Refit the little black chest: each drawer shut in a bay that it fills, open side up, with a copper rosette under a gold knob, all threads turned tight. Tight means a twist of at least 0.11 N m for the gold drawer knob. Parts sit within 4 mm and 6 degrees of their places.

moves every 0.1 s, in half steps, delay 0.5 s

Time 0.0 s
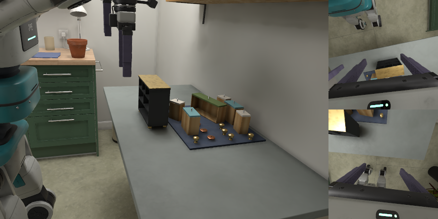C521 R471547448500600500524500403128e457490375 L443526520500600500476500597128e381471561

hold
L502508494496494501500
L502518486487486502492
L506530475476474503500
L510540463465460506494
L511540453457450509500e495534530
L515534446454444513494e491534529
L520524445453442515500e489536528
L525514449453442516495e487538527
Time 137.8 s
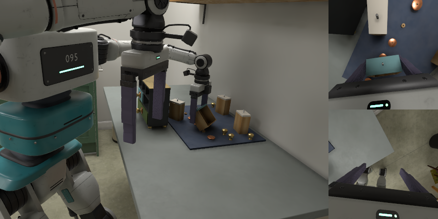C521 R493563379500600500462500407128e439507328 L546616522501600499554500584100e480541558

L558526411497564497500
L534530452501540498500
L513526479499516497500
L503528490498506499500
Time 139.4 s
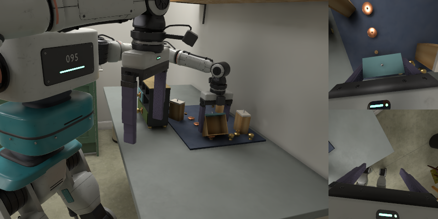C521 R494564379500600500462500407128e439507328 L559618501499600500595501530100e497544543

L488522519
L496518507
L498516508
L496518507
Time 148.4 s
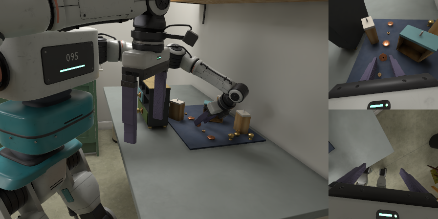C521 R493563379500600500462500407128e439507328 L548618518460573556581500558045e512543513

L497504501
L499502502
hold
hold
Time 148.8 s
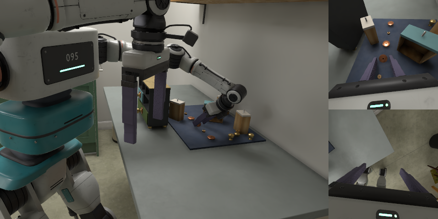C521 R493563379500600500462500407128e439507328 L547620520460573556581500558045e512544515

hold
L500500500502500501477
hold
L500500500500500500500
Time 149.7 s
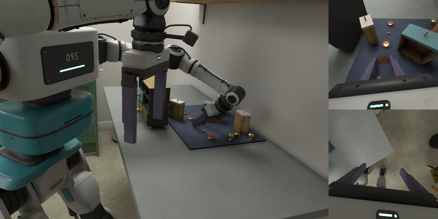C521 R493563379500600500462500407128e439507328 L547621521460572556581500558036e512544515

L500438500
Re502500501 L500410500501498498500e495450517
L506402506502484486500e491434520
L516412516504464468500e483442532
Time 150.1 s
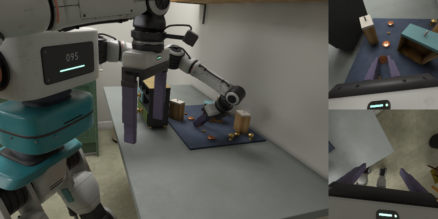C521 R493563379500600500462500407128e439507328 L547620521460573556581500558030e511543516

L524440524503446453500e480462544
L529476528502434446500e474480548
L531498529501430446500
L531506527499426449500
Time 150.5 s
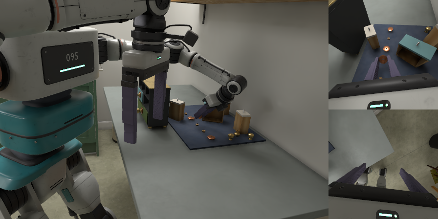C521 R493563379500600500462500407128e439507328 L547605521461574555580498560030e510533520

L531506527496424453500
L531504527493422456500
L531502527490420459500
L531502527486418464500e471502537
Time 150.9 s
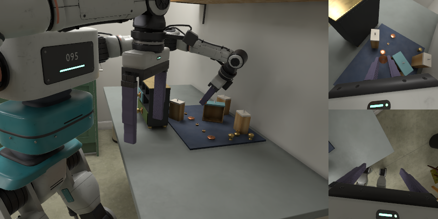C521 R493563379500600500462500407128e439507328 L552595527469586541542473587030e504527531

L531502527484420470500
L530502524483424474500
L523502520485440481500
L515500513491460489500
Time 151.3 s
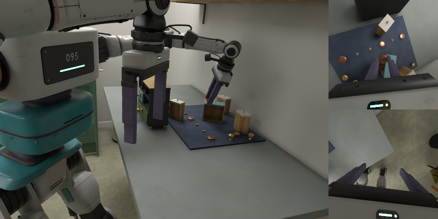C521 R493563379500600500462500407128e439507328 L560596533484597521467475591030e499529540

L508500507495478494500
L503500503497490497500
L501500503498496499500
hold
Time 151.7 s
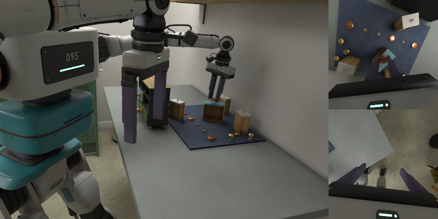C521 R493563379500600500462500407128e439507328 L566596539497600503420496560030e494530546

L501500498500500500500
hold
hold
hold
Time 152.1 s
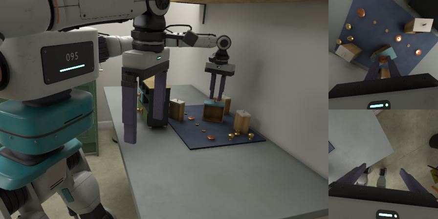C521 R493563379500600500462500407128e439507328 L568596540500600500414500551030e493531547

L497500501
L497502501
hold
L498504499
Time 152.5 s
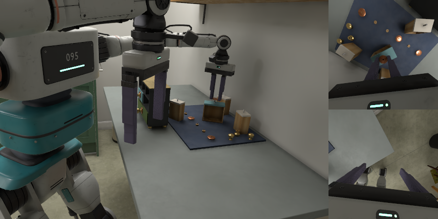C521 R493563379500600500462500407128e439507328 L568596540500600500414500551030e493531547

L498506499
L500510500
L500512500
L500512500
L500512500
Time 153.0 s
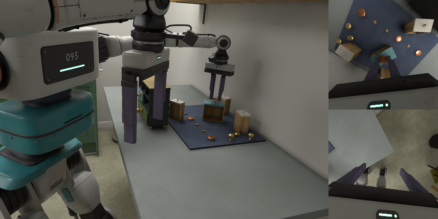C521 R493563379500600500462500407128e439507328 L567596540500600500414500551030e493531547

L500510500
L500506500
hold
hold
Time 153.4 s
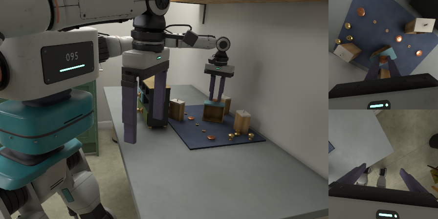C521 R493563379500600500462500407128e439507328 L567599540500600500414500551030e493532547

L500500500500500500513
hold
hold
L500498500
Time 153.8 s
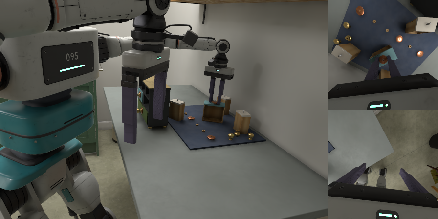C521 R493563379500600500462500407128e439507328 L567600540500600500414500551030e493532547

hold
hold
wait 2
L501482498
L501462492500498500494
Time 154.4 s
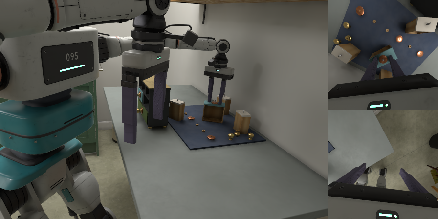C521 R493563379500600500462500407128e439507328 L567600540500600500414500551043e493532547

L505448470500492500500
L511446445500486500500
L520464416500480500500
L523486396500474500500
L525498390500472500500e539484445
L525502390500472500500
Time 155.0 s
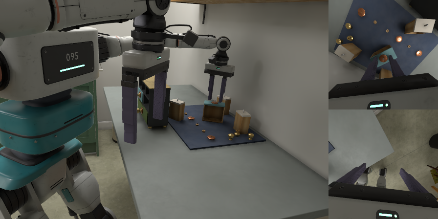C521 R493563379500600500462500407128e439507328 L567595538500600500413500550043e493530546

L525508390498472499500
L523522396498474499500
L518552418498480499500
L512582443500486500500
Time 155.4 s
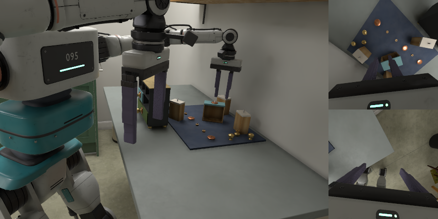C521 R493563379500600500462500407128e439507328 L572588519500600500406500534037e501527536

L507592473
L503586490e501530496
L500562500e499518502
L500536500
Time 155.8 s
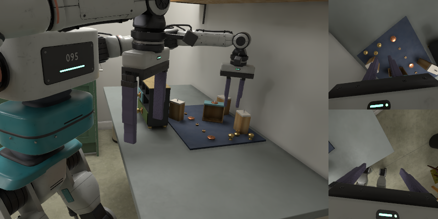C521 R493563379500600500462500407128e439507328 L577592495500600500401500514037e508528523

L500518500
L500510500
hold
hold
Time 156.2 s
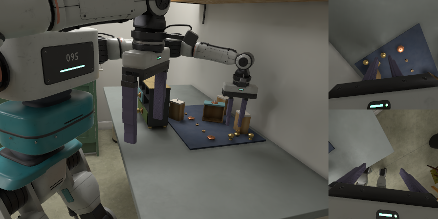C521 R493563379500600500462500407128e439507328 L578611490499600500400499510037e510535520

hold
L500514500
L500528500
L500532500
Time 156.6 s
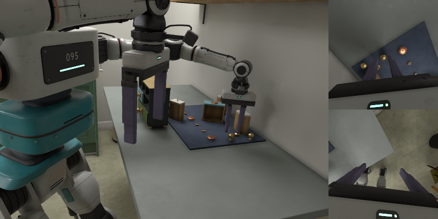C521 R493563379500600500462500407128e439507328 L578615490500600500401500510037e510536519

L500526500
L499516497
hold
L500500500498500499500
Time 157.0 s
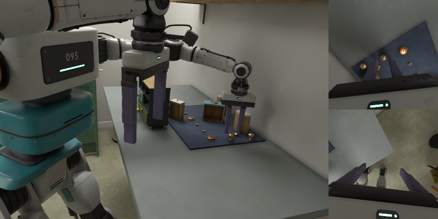C521 R493563379500600500462500407128e439507328 L578618490500600500401500510037e511538519

hold
hold
L500500500500500500475
hold
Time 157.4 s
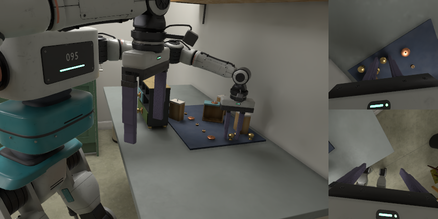C521 R493563379500600500462500407128e439507328 L578622489500600500401500510037e511539519

hold
hold
L500496500
L500478500
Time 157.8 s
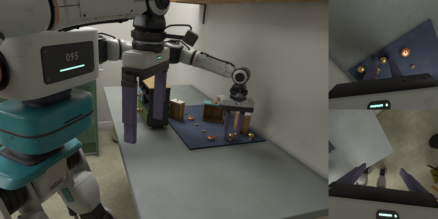C521 R493563379500600500462500407128e439507328 L578622490500600499401500510037e510539519

L500456500
L499428502500498500500
L498406508500494500500
L492402533502478501500e486454525
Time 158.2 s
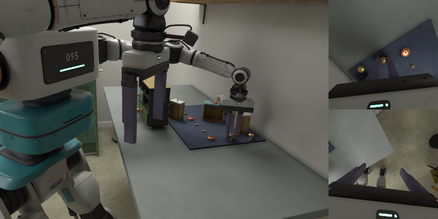C521 R493563379500600500462500407128e439507328 L578621490500600499401500510024e510539519

L486416563501460503500e477458539
L479448592499444502500
L477480612499430502500
L475496618500426500500
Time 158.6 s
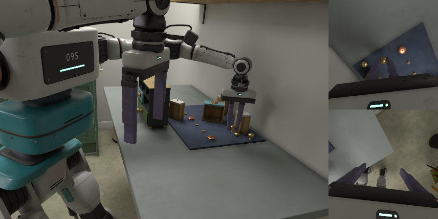C521 R493563379500600500462500407128e439507328 L578603491501600499400501506024e509533522

L476500616500426500500
L476500608502430501500
L480500596502440501500
L486500569502458501500
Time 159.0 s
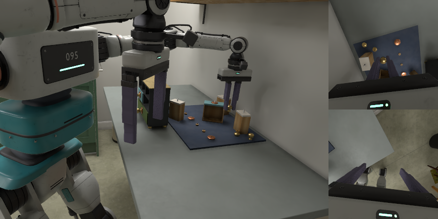C521 R493563379500600500462500407128e439507328 L574594510500600499406500467024e503528534

L491500541500474500500
L496500520500486500500
L497500510502494501500
L499500504502498501500
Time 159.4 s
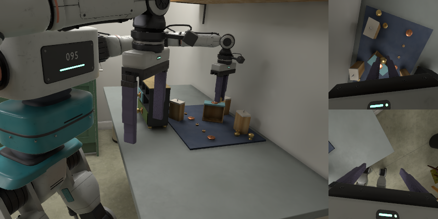C521 R493563379500600500462500407128e439507328 L569594533500600500435500424024e494530546

hold
L500500500
hold
hold
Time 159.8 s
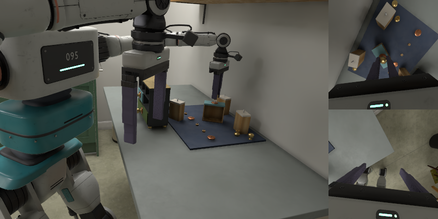C521 R493563379500600500462500407128e439507328 L567594540500600500446500416024e492530548

L500502500
L501502503
L501502503
L500504500
L500506500
L499508502
L500510500
